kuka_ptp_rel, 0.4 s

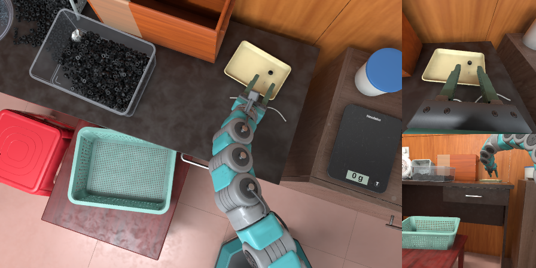R joints -9 8 7 17 -69 21 -105, 716 -240 826, 46 -71 -53, -84 -54 0, 40. Torso joints 205. Camera 555 32 1782, 11 -5 -99, -45 -89 -1

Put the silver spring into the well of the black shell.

PTP_REL {A1 -0.15, A2 0.10, A3 0.32, A4 -0.25, A5 0.22, A6 0.00, A7 -1.25}
